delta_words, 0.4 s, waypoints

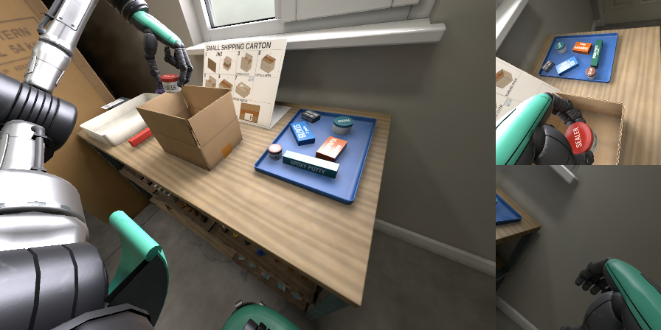R 480 243 145, 11 96 24, 39 -26 88, 61, tips 15 9 124, 21 85 125, 4 85 126, -12 85 122, -27 87 109. L -225 113 464, -25 94 -21, -95 -28 -11, 35, tips 15 -21 124, 24 -71 125, 6 -72 125, -11 -43 56, -22 -41 51. Base. Head 34 31. Camera 375, -12 70 71, 99 17 0

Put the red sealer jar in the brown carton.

R right 0 close 1t500500500i500500500m500500500r500499500l500500500 L left 66 down 74 away 36 ccw 4 tipleft 2 close 15t501483496i499509498m501508497r500500500l501501501 B500500500
